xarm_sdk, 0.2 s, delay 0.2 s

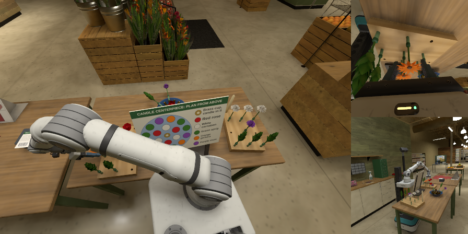R 369 473 149, 10 -56 -82, 98 19 0, 61. Base. Head -14 54. Camera -5 133 830, 57 -14 -81, -24 -97 0
arm.set_servo_cartesian([369.5, 473.4, 149.2, -179.9, 34.9, 100.7])
arm.set_gripper_position(468)
base.move(0.0, 0.0, 0.0)
head.move(-13.7, 53.8)

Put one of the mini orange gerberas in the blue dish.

arm.set_servo_cartesian([369.5, 472.5, 189.6, -179.9, 34.9, 100.7])
arm.set_gripper_position(442)
